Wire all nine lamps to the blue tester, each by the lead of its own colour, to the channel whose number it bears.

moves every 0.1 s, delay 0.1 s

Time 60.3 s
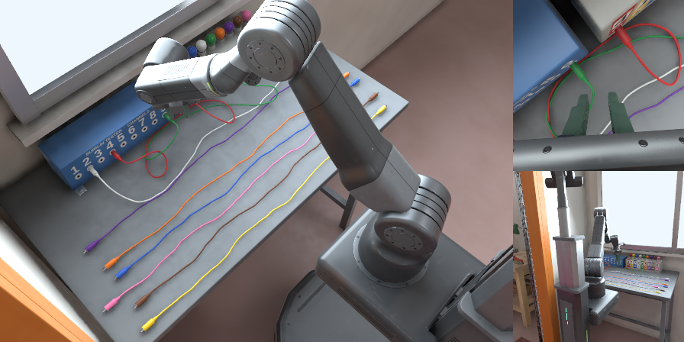C557 R458737450497599517599500517024e515621392

R544500535500513500500
R544500534500513499500
R544500534501513499500
R544499534501512500500
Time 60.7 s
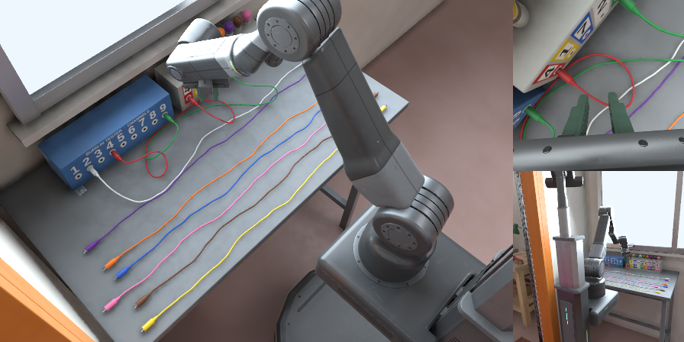C557 R475738463500599517600500500024e520620399

R544499534500512500500
R543499534500513500500
R543500535500513500500
R543499534500513499500
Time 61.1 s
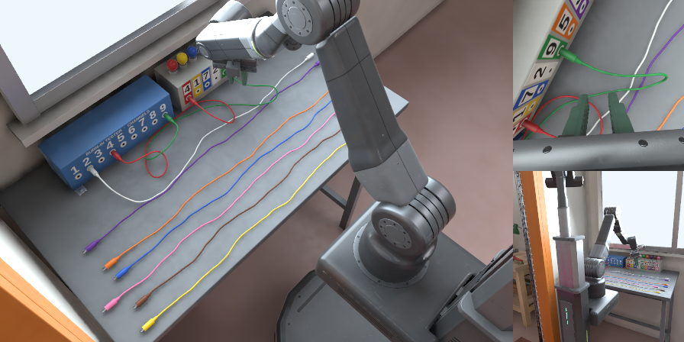C557 R493737477503599517598500481024e528620407

R544499534501513499500
R543500534501513500500
R543501535500513500500
R543502534500513500500
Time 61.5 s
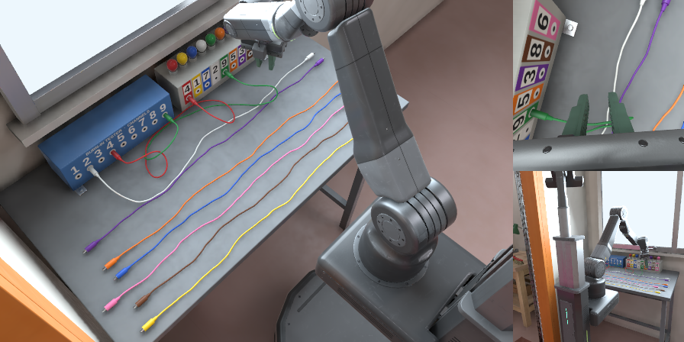C557 R512738492506599516593500463024e535622416

R543503534501512500500
R542504533501512499500
R540507531500513499500
R535509527500513500500
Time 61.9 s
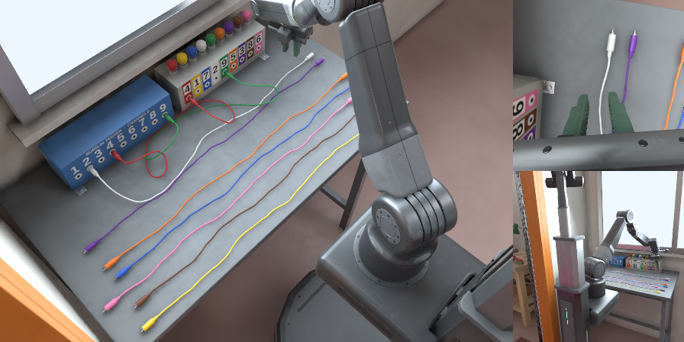C557 R531739507509599514584500446024e543627426

R528510522501511500500
R520509516501509500500
R512505509500506500500
R505501503
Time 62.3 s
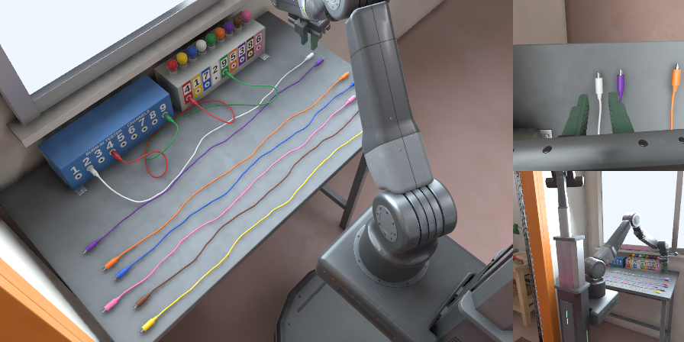C557 R543744517511599513574500433024e548633435

hold
R500499498
hold
R499505498
R499515498
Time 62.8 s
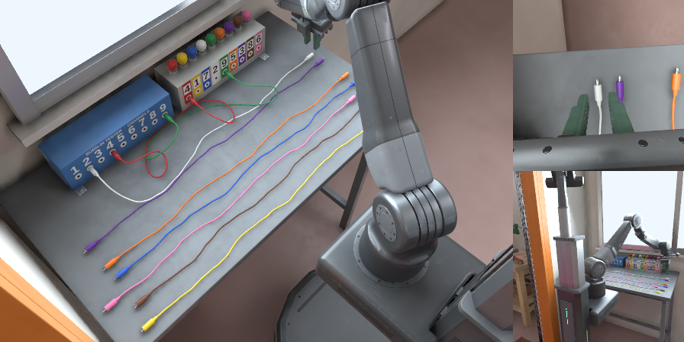C557 R544744518511599512573500431024e548634435

R499522498501501499500
R499523498
R499519498
R500513498
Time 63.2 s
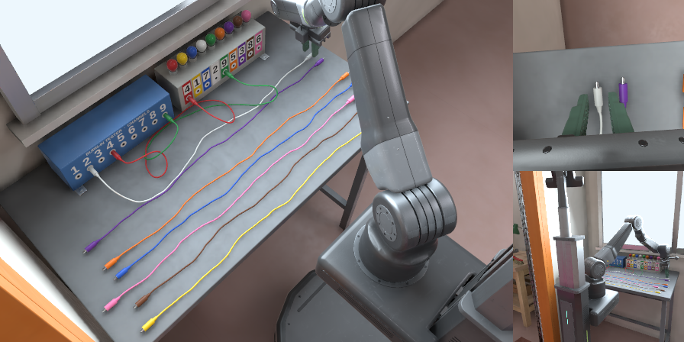C557 R544752518512598513572500430024e547638438

R500506499
R500502499
hold
hold
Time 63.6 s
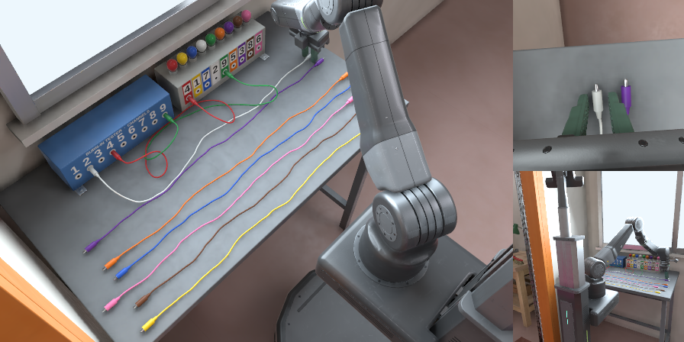C557 R544757518512598513572500431024e546640439

hold
hold
R499499498
hold
R499499498
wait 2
R500499499500500500476
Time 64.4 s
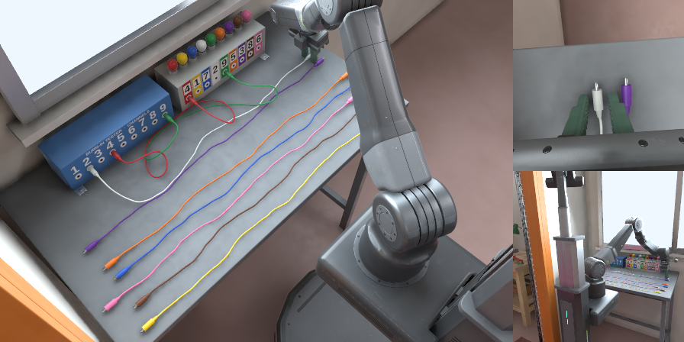C557 R544757517512598513572500431024e546640439

hold
hold
hold
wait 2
R498497497500498500500
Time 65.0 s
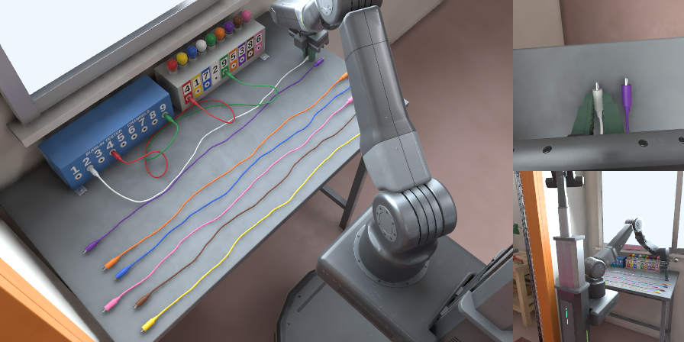C557 R544757518512598513572500431010e546640439

R494492494500493500500
R490487491500488500500
R487484488500484500500
R484481486500482500500
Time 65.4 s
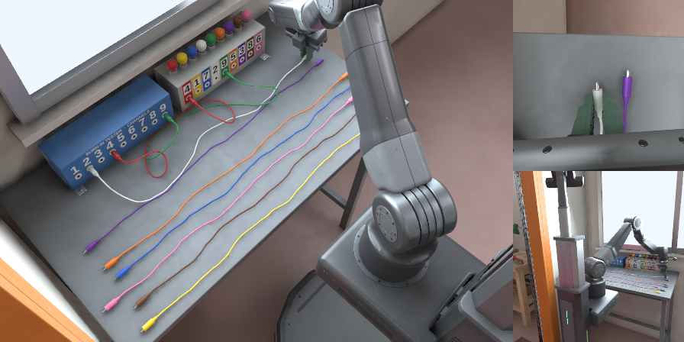C557 R541753515511598514580500440010e545637437

R481479485500481501500
R478479483500481501500
R476480482500482500500
R473480481500482500500
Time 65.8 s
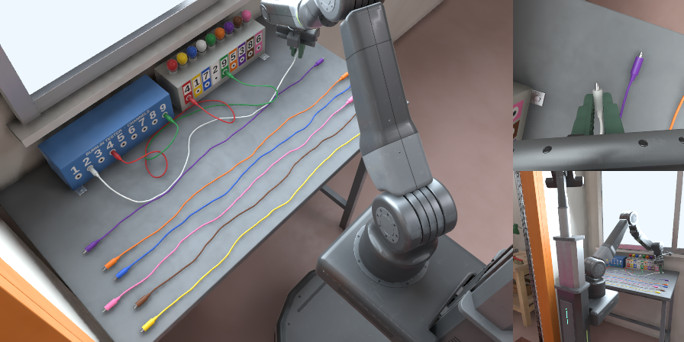C557 R532745509506598516594500465010e544630430

R470482480500481500500
R468485480500481500500
R468488480499482500500
R467491480499482500500
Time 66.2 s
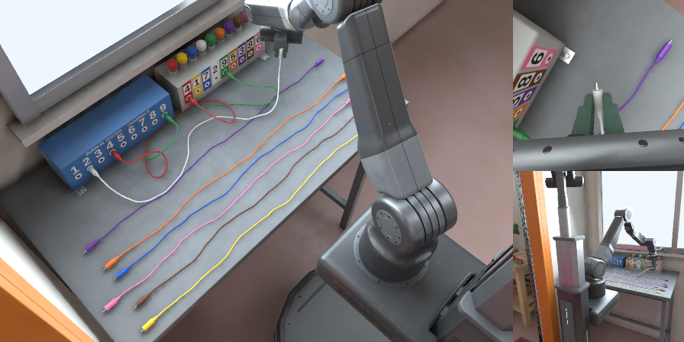C557 R517738500501598517600500495010e539623420

R466493480500481500500
R466495480500481500500
R466497481500481500500
R467499482500482501500
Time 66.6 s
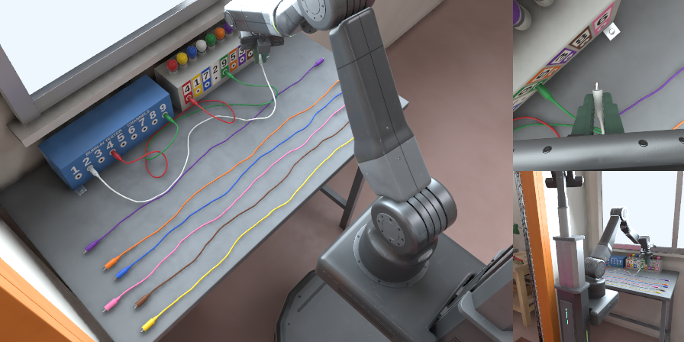C557 R504736493497599517598499520010e535622416

R468501483500482501500
R471504484500481500500
R473508486500481500500
R476514488500482501500
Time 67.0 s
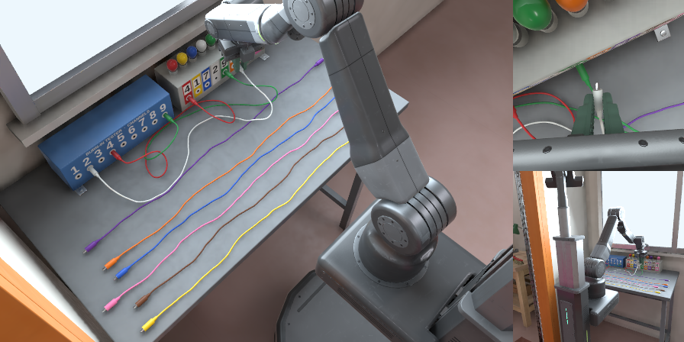C557 R489738486492599515587499549010e528623412

R478520490500482501500
R483522492500483500500
R488520495500487500500
R493513497500492500500
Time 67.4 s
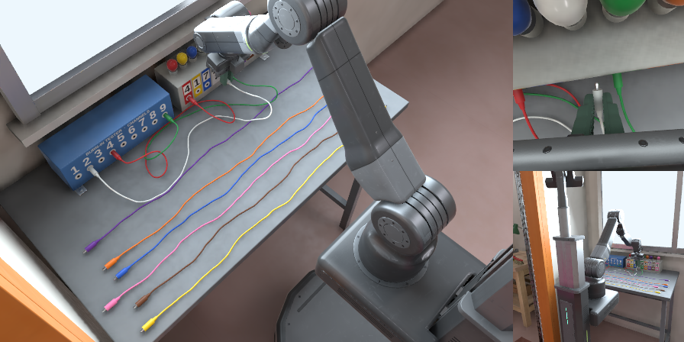C557 R482746483489599513574500567010e524627413

R498505498
R500500499
hold
hold
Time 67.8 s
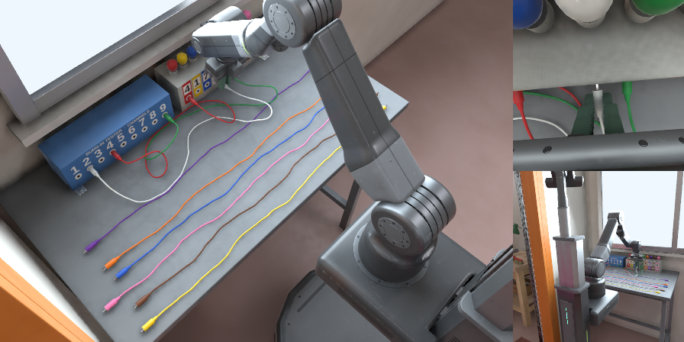C557 R481748482488599512571500570010e522629414

hold
hold
R501500500
hold
hold
R501499499
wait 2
R499498501
R497498504
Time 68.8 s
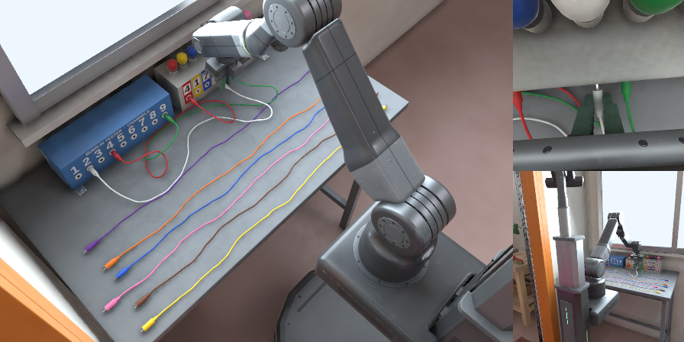C557 R481748482488599512571500570010e522629415

R496499505
R496500504
R496499504
R495499505
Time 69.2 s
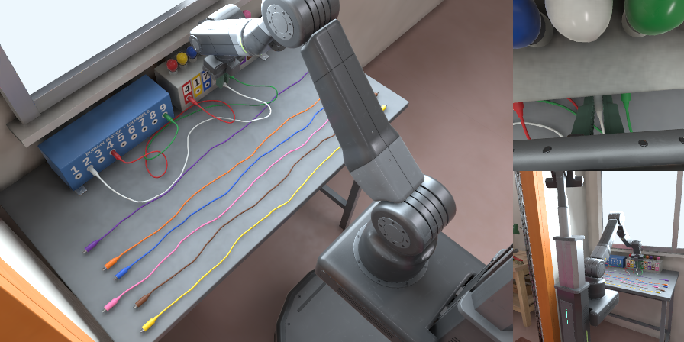C557 R479748484488599512571500570010e521630416

R493499507
R491499508
hold
R495499505
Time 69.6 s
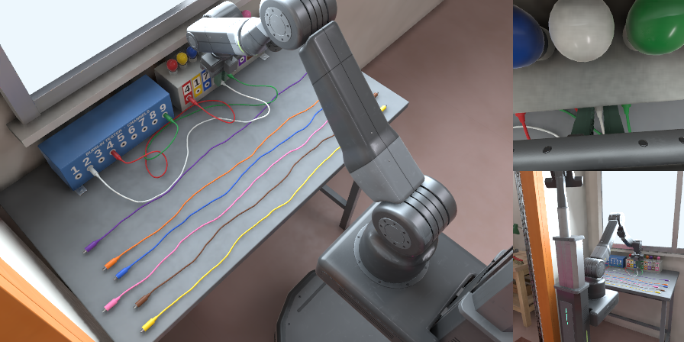C557 R478748486489599511571500570010e520633417

hold
hold
R498499502
R501499498
R502499498
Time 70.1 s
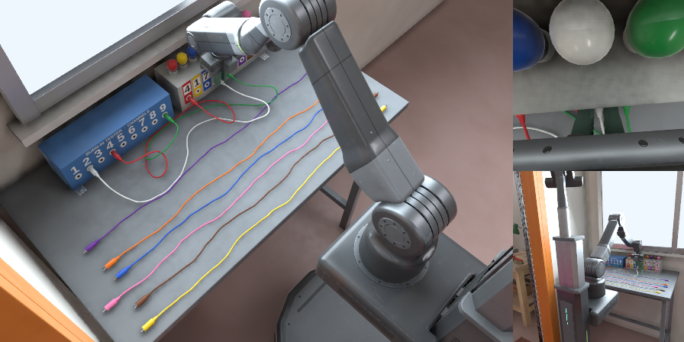C557 R478748486489599511571500570010e520632417

hold
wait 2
R501499498500500500514
hold
hold
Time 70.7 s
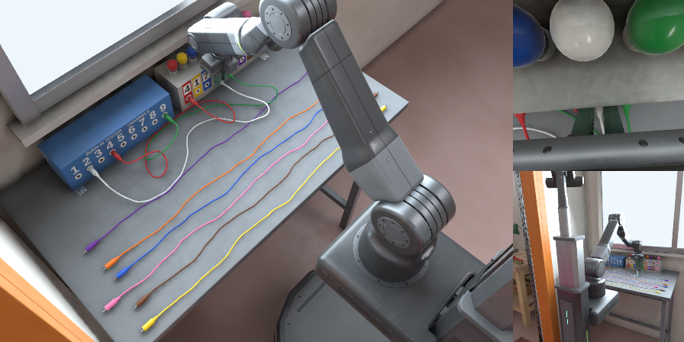C557 R478748486488599512571500570010e521631416

hold
R501498500
R506491500500504500500
R512483501500509500500
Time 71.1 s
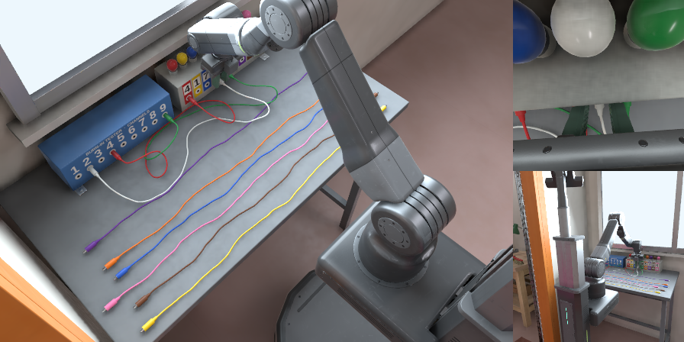C557 R478748485488599512571500570024e521631416

R517477503500514501500
R521477505500518500500
R526481508500519500500
R529487509500519500500
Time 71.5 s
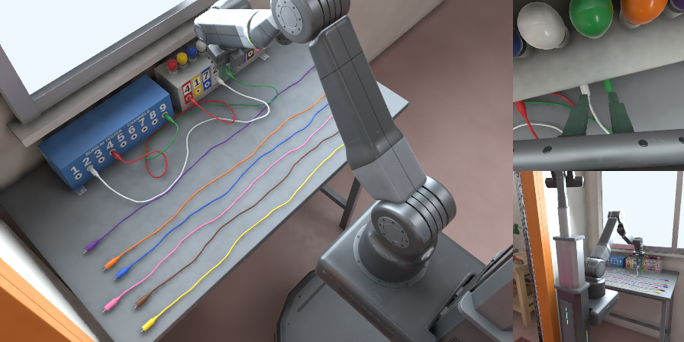C557 R485740487490598514583500555024e526626414

R532493510500519500500
R534496511500518500500
R536498512500518500500
R537500513500519499500
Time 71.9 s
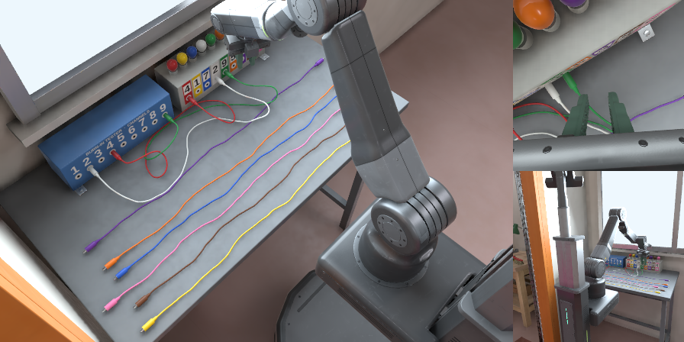C557 R498736491494598516595501530024e532622415

R537501514500519499500
R538502514500519500500
R539502514501519500500
R538502514501518500500
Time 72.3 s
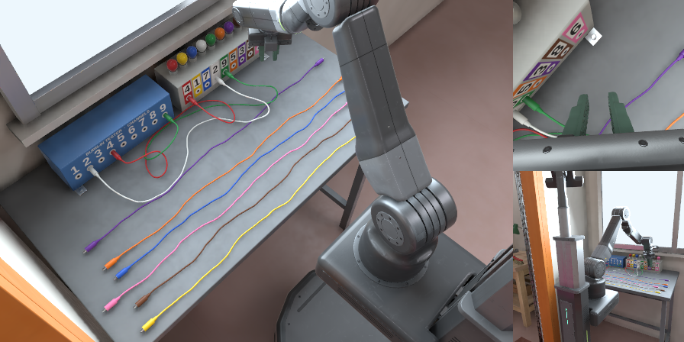C557 R514737497499599517600500503024e538622418

R537503514500518500500
R536503514500519499500
R535504513500519499500
R533504512500518500500
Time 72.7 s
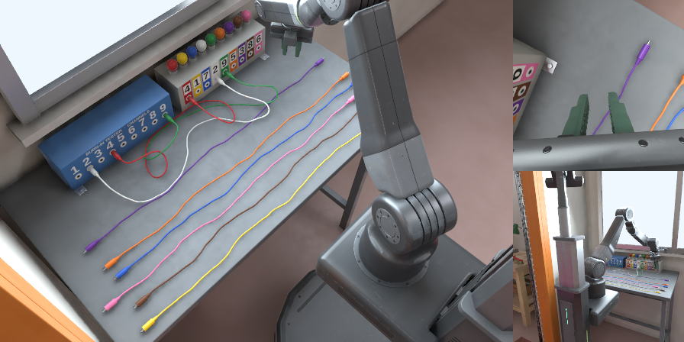C557 R532738504505599516596500471024e546624424

R530505511500518500500
R527507510501519500500
R523507509501519500500
R520506507500518499500
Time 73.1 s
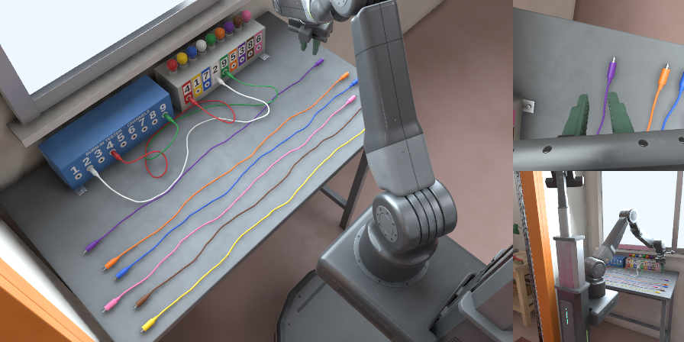C557 R544742509509599515584500446024e550627429

R516506505500515499500
R512505504500511500500
R507502502
hold
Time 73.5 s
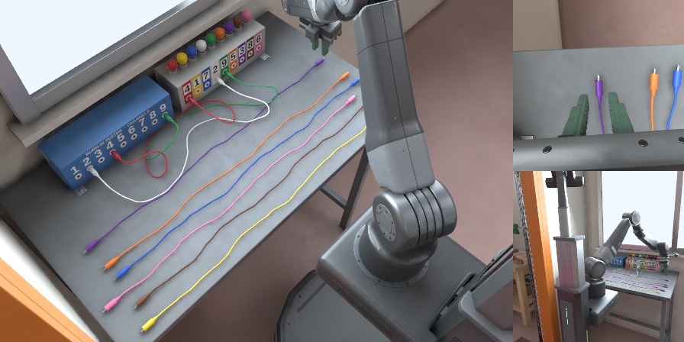C557 R550744512512599512573500431024e551629432

hold
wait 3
R499499498
hold
hold
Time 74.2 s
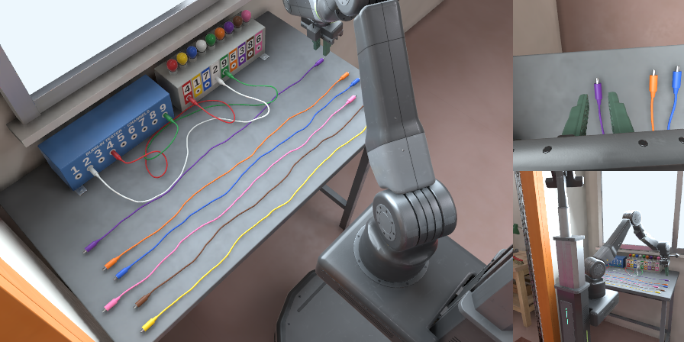C557 R551744512512599512572500431024e551629432

hold
R499509499501501500500
R499520499
R499525498
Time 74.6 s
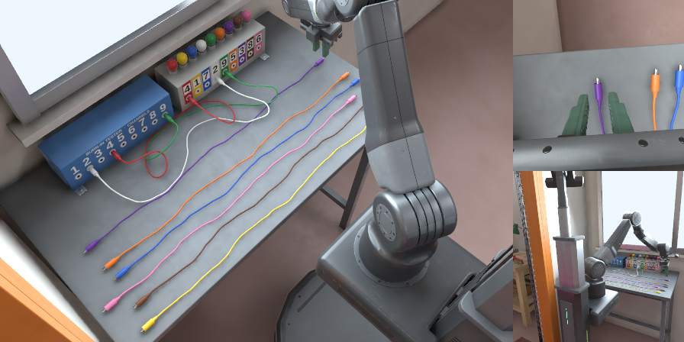C557 R550747512512598513572500430024e551630433

R500522498500500500500
R500516498
R500509499
R500504499
